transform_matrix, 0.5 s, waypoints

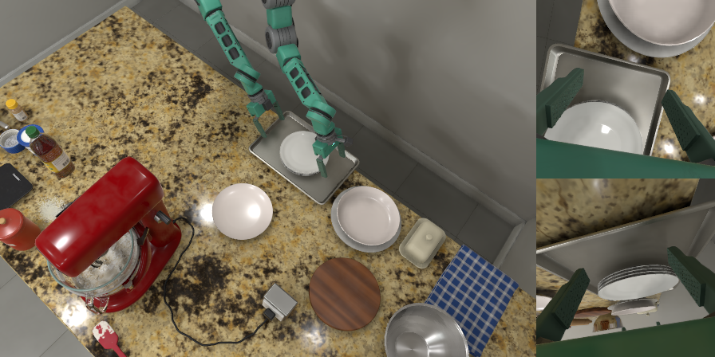R 184 352 60, 4 57 -82, -100 8 0, 104. L 233 656 136, 4 42 -91, 100 -9 0, 104. Base. Camera 1004 827 1439, -39 -23 -89, -58 81 5
right matrix: -0.067 -0.997 0.043 0.184 -0.818 0.079 0.570 0.352 -0.571 0.003 -0.821 0.060; gripper: 0.104
left matrix: 0.080 0.996 0.037 0.233 0.902 -0.088 0.423 0.656 0.425 0.000 -0.905 0.136; gripper: 0.104
base: 0.000 0.000 0.000

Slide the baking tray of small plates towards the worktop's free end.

right matrix: -0.059 -0.997 0.049 0.184 -0.814 0.077 0.576 0.340 -0.578 -0.006 -0.816 0.023
left matrix: 0.091 0.995 0.037 0.233 0.901 -0.098 0.422 0.656 0.424 -0.005 -0.906 0.136
